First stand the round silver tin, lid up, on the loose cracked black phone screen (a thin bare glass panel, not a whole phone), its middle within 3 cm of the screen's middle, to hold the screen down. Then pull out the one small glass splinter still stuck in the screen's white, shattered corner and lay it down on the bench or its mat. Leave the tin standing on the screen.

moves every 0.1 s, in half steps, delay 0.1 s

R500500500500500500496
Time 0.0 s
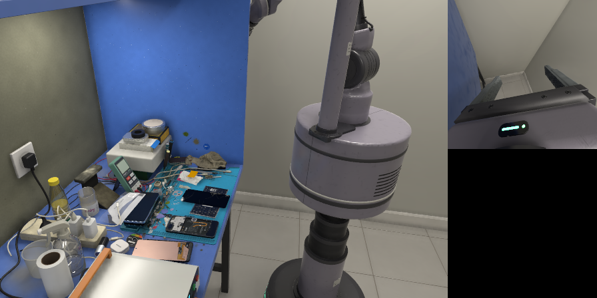C528 R497563602446563555534457583110e580475518

R516498501499500497500
R541496503499502491500
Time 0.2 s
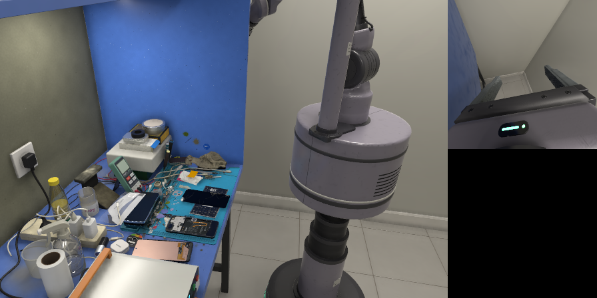C528 R498563602446564555534456583106e581475517

R570496505498502487500
R596496503496504482500
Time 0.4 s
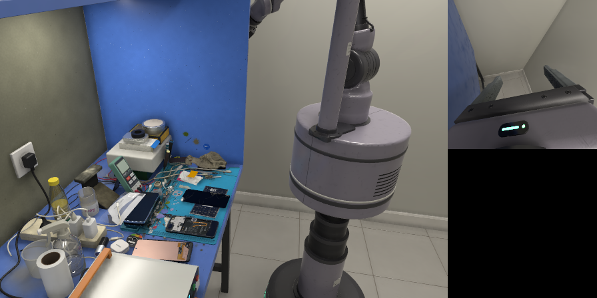C528 R505563602450567555532455583106e584474515

R611496495494504481500
R616498486492504480500
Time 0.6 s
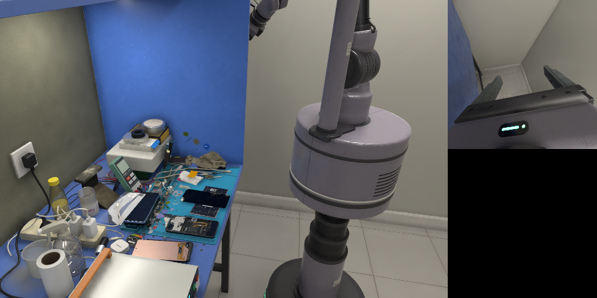C528 R517562601455571554530455584106e589472510

R614500475490502480500
R610502463490500480500
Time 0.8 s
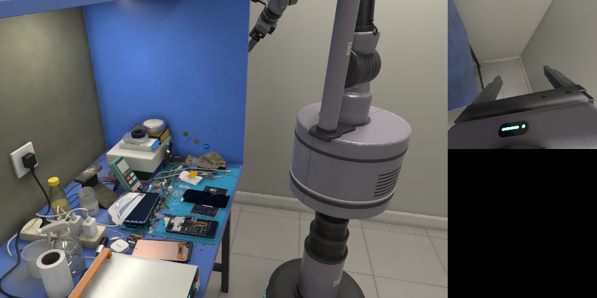C528 R529562599461576552528455585106e594472505

R600504447490496480500
R591506431488494479500
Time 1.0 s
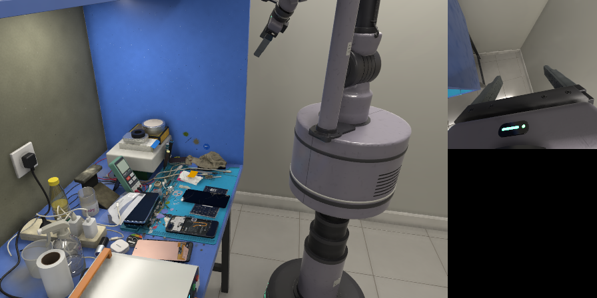C528 R540562593465580549523456587106e599472497

R576508418487488475500
R561510407486482472500
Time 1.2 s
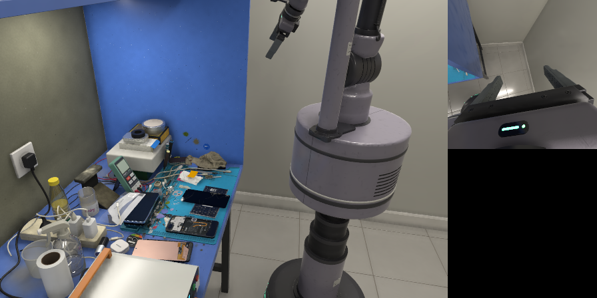C528 R549563584470584545516458589106e603473489

R547512404486478472500
R532516405488476473500
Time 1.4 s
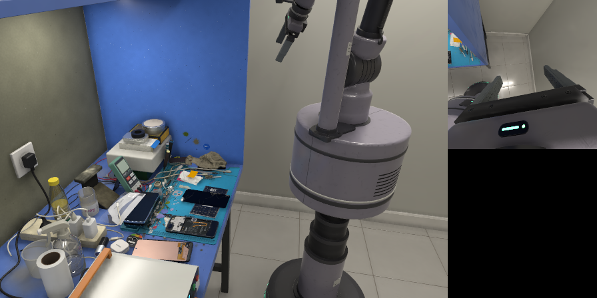C528 R554564573475589539504461592106e607474482

R516518408488474473500
R506520413486472474500
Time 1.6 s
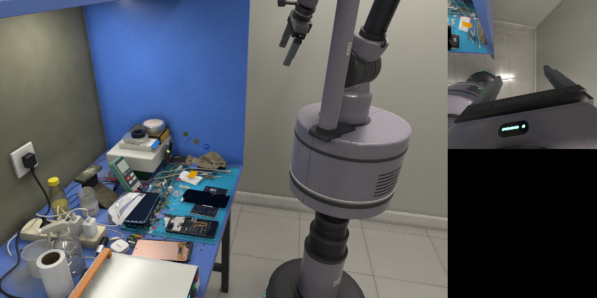C528 R556566563480592534491464593106e612476478

R497522415485470476500
R490522416487470477500
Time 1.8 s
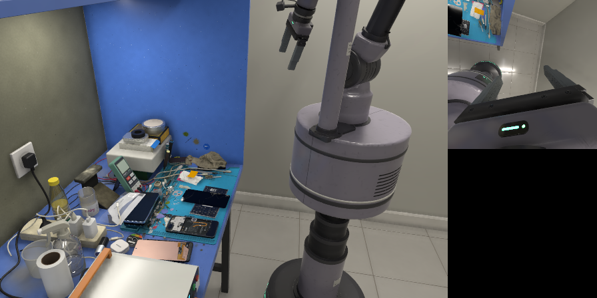C528 R556568554485595528478470593106e616477479

R486520417486470478500
R484522421484470478500
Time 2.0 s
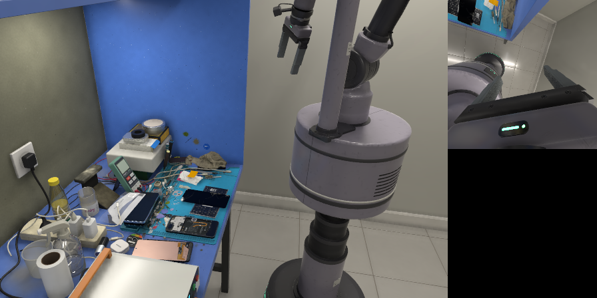C528 R555570545491597523466476591106e619477483

R481522426486470478500
R479520430488470479500
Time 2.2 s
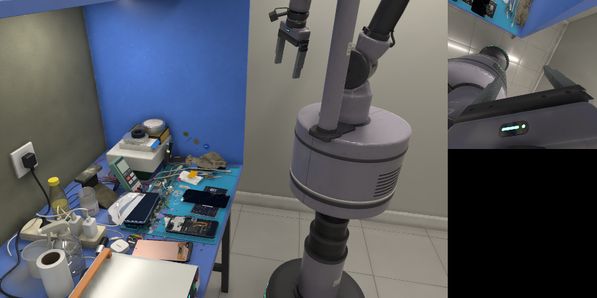C528 R553573537497598518454483587106e619475488

R477518435489472477500
R472518444491472476500
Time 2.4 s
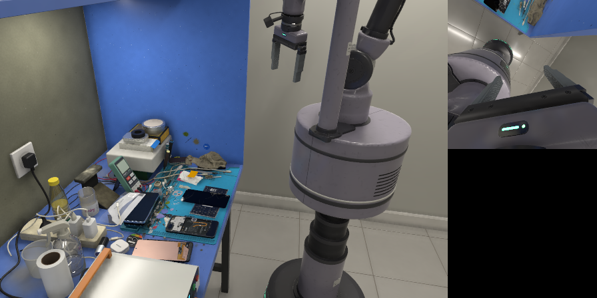C528 R551574530504599515443490582106e615474494

R462520456496470475500
R453524469499470477500
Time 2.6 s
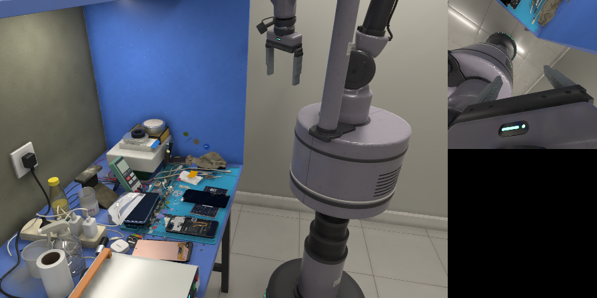C528 R547577525512598515434497575106e607472498

R439530481501472477500
R424536493503472478500
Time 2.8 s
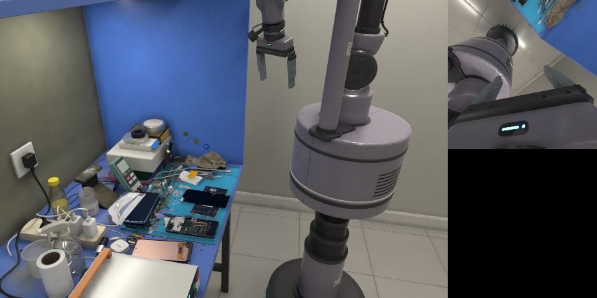C528 R541580523520596518426503567106e594472501

R413544507504472480500
R410550516503472484500
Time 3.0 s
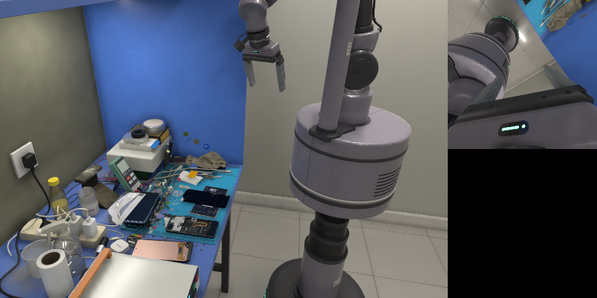C528 R531584524526594522420508559106e578474503

R408554522504474489500
R408556524505474491500
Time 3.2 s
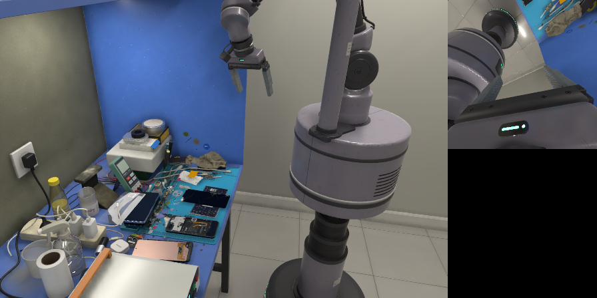C528 R521590526529592526415512552106e564478503

R407554526504474493500
R406552529504474495500
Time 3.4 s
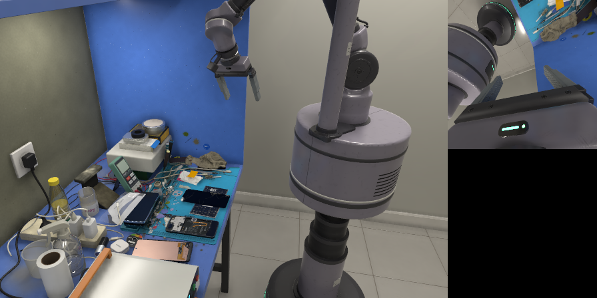C528 R511596529530590530411515544106e552484504

R403550531503472499500
R399544529502472501500
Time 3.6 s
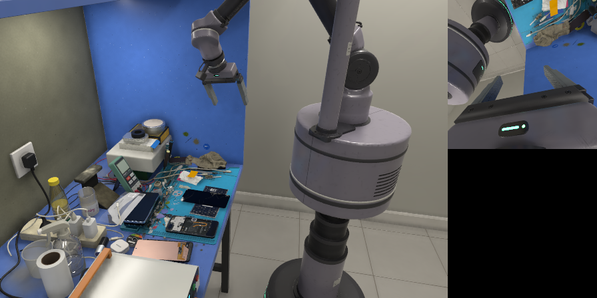C528 R501601532529590534408517535106e543490505

R395538530501472503500
R392534531501470504500
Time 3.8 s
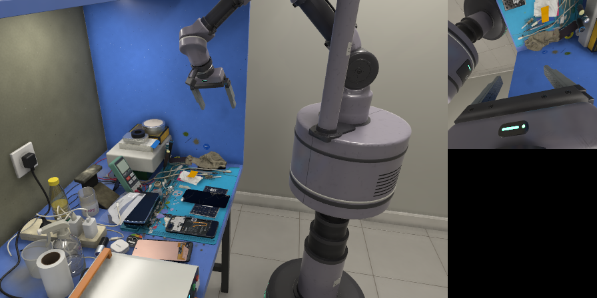C528 R490605535526589537405517525106e536497505

R392528531502470507500
R390522531501470509500
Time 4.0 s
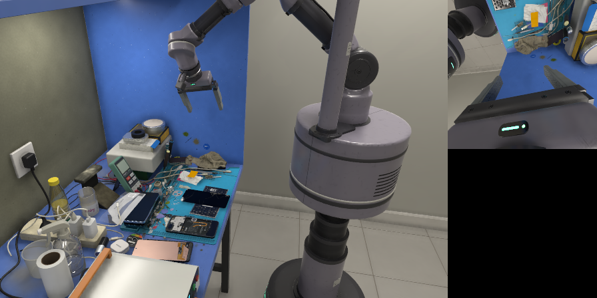C528 R478608539521590539402516515106e530503506

R389520530499468510500
R388520532498466512500
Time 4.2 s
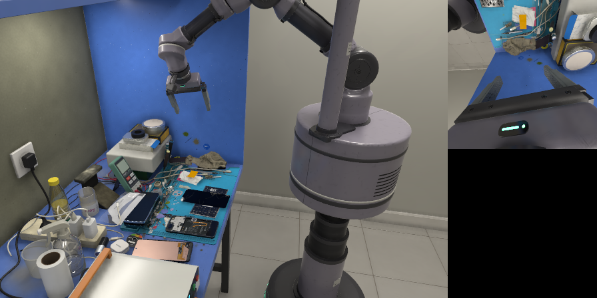C528 R466611542514590541401513504106e525509508

R389522534497466514500
R390522537497466514500
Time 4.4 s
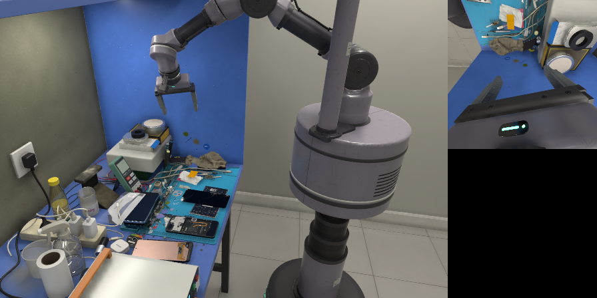C528 R454613546505591541401510491106e522516510

R397526535497466514500
R409532533497468514500
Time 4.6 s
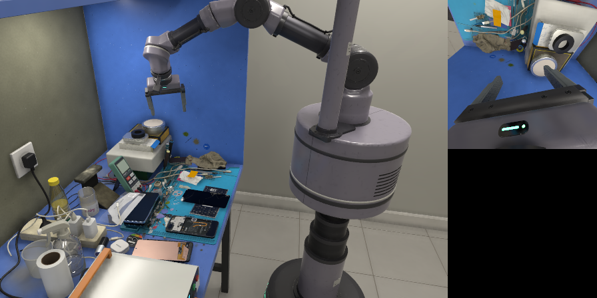C528 R443616550497592540402506479106e518523512

R428530526501472511500
R451526519501480509500
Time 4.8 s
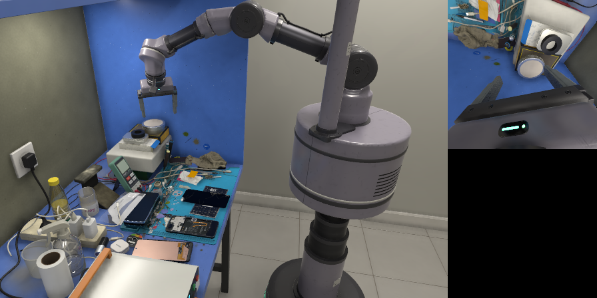C528 R435619553490592539405503469106e516530514

R473516512500488506500
R488506504
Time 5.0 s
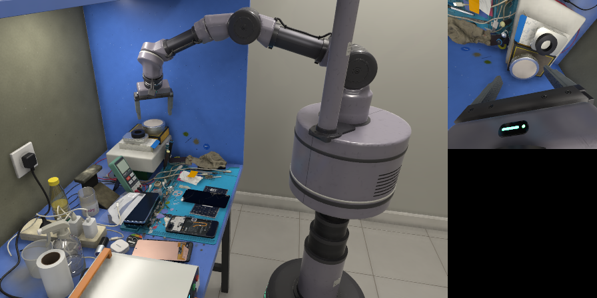C528 R432621554486592538406501465106e515532515

hold
hold
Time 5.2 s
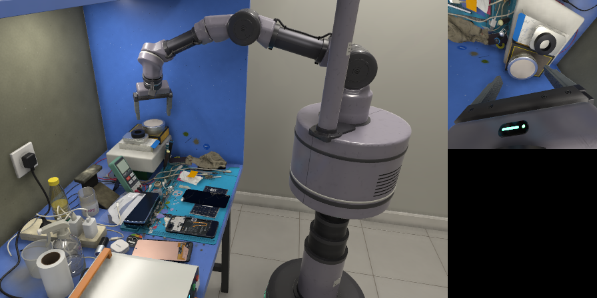C528 R431621554486591538407500464106e515533515

hold
R500502500
R499518504
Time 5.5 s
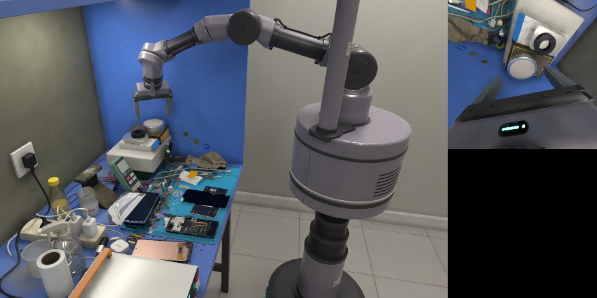C528 R431621554485591538407500464106e515532515

R495536509
R494542511
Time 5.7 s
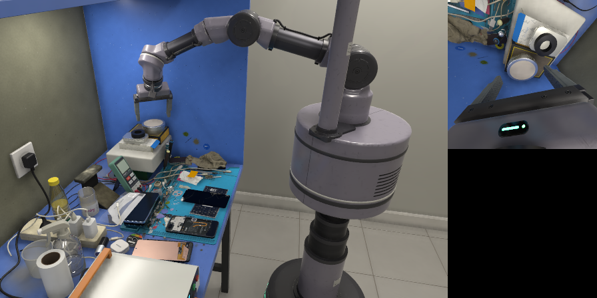C528 R431625555486591538407500464106e515536516

R494540511
R497532509
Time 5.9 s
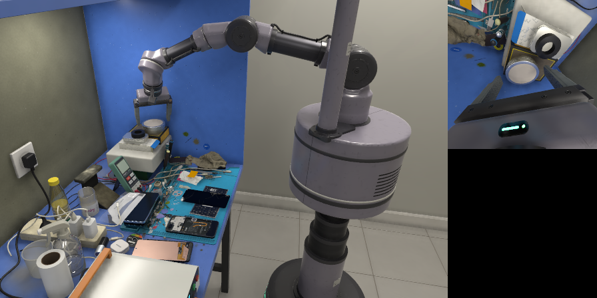C528 R430629556486591538407500464106e514540516

R497526508
R496520505
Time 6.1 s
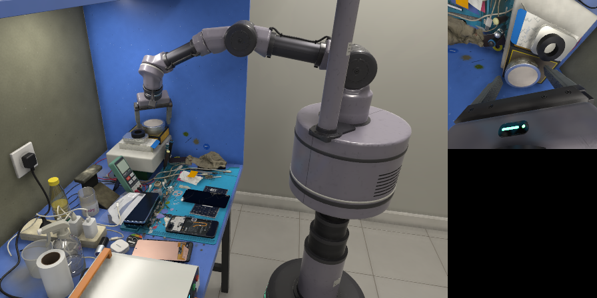C528 R430632557486591538407500464106e513542517

R499518504
R499510504
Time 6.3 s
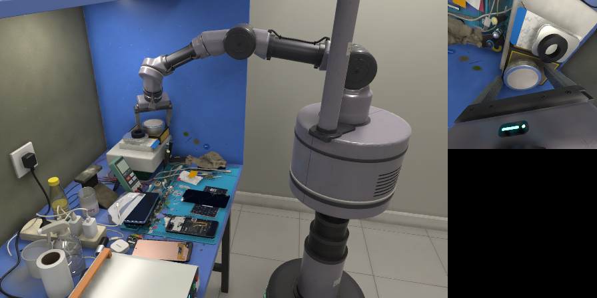C528 R430634557486591538407500464106e513544517

hold
hold
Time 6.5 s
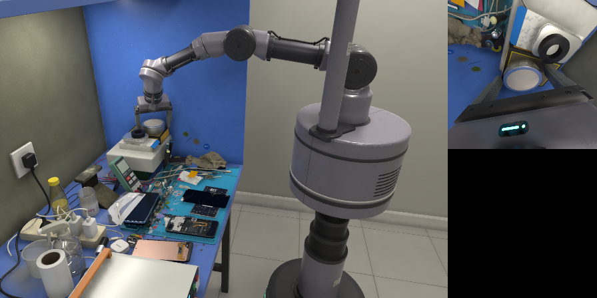C528 R430635558485591538407500464106e513545517

R500500500500500500481
hold
hold
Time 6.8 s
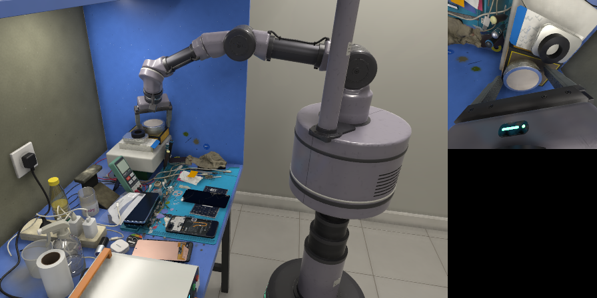C528 R430635558486591538407500464096e513545517

hold
hold
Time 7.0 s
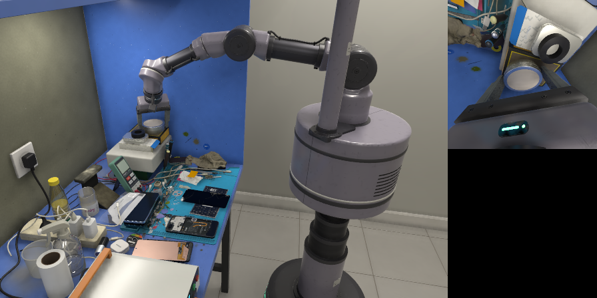C528 R430635558486591538407500464091e513545517

hold
R504482493500500500494
R509464486
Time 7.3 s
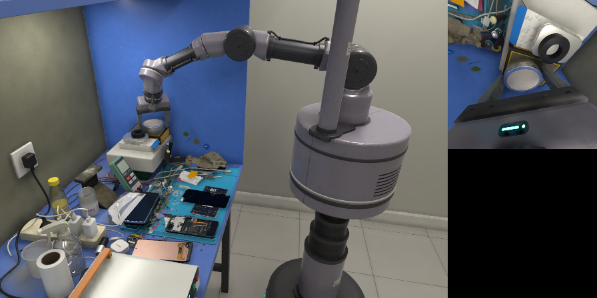C528 R430634557485591538407500464091e513543517

R523460470
R537470451
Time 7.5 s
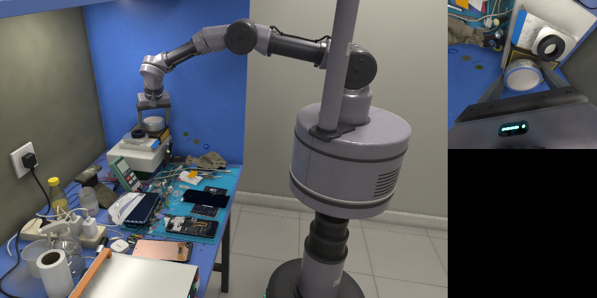C528 R432629554485591538407500464091e515535515

R550482434
R557496424
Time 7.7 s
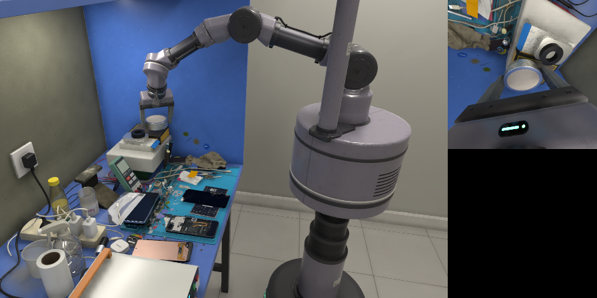C528 R437627547485591538407499464091e517526512

R561504419
R561510419
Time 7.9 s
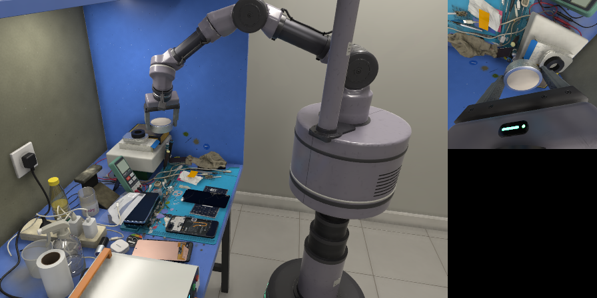C528 R444628539485591538407499464091e520519507

R561518419
R560524421
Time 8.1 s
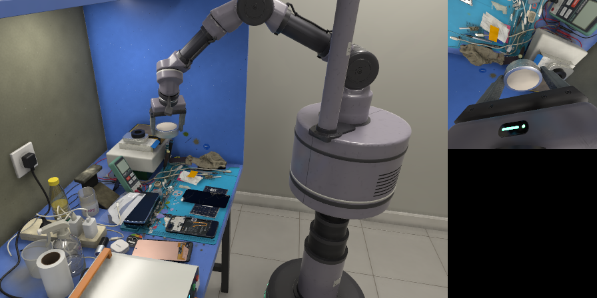C528 R451629530485591538407499464091e522515502

R558532422
R557538424
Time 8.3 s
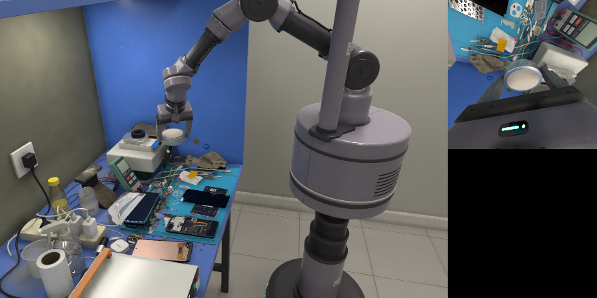C528 R457633521485591538407500464091e523513498

R557542426
R557542426
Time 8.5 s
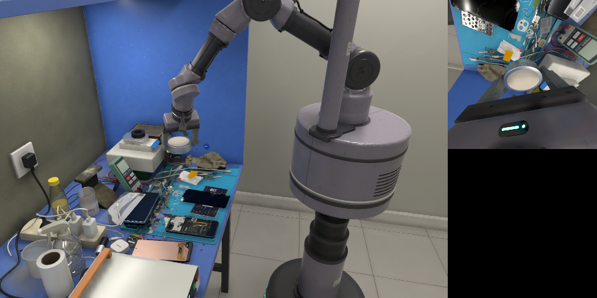C528 R463637513485591538407500464091e523513493

R554542427
R554544427
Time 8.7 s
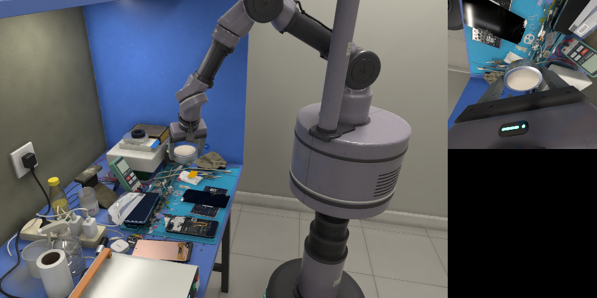C528 R469642505485591538407500464091e524514487

R553550431
R550554434
